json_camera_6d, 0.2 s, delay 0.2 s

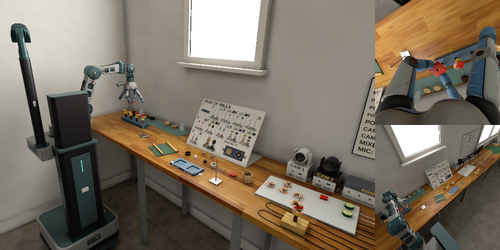R -460 -200 1948, -2 95 32, 39 -29 87, 28, tips 0 -24 157, 116 0 145, 0 23 156, -111 0 148. Base. Camera 1558, 2 -94 -33
{"arm": {"position": [-0.460, -0.200, 1.948], "rotation": [-0.921, -0.140, 0.363, 0.388, -0.292, 0.874], "gripper": 0.028, "thumb": [0.000, -0.024, 0.157], "index": [0.116, 0.000, 0.145], "middle": [0.000, 0.023, 0.156], "ring": [-0.111, 0.000, 0.148]}, "base": [0.000, 0.000, 0.000]}

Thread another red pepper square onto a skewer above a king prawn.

{"arm": {"position": [-0.460, -0.199, 1.947], "rotation": [-0.921, -0.140, 0.362, 0.388, -0.292, 0.874], "gripper": 0.013, "thumb": [0.000, -0.021, 0.156], "index": [0.117, 0.000, 0.145], "middle": [0.000, 0.021, 0.155], "ring": [-0.111, 0.000, 0.148]}, "base": [0.048, 0.000, 0.000]}
